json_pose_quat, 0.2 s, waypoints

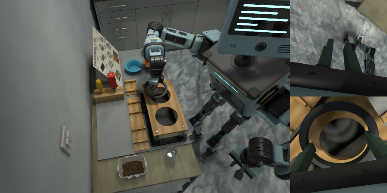R 447 -233 1015, 0 -1 -100, -78 -63 0, 99. L 411 335 1052, 0 0 -100, 0 -100 0, 22. Base. Camera 834 319 1858, -29 -51 -81, -86 52 -2
{"right": {"position": [0.447, -0.233, 1.015], "rotation": [0.002, 0.902, -0.431, 0.003], "gripper": 0.099}, "left": {"position": [0.411, 0.335, 1.052], "rotation": [0.001, 1.000, 0.002, 0.000], "gripper": 0.022}, "base": [0.000, 0.000, 0.000]}

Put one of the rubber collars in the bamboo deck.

{"right": {"position": [0.466, -0.133, 1.033], "rotation": [-0.005, 0.901, -0.434, -0.001], "gripper": 0.110}, "left": {"position": [0.410, 0.335, 1.052]}}
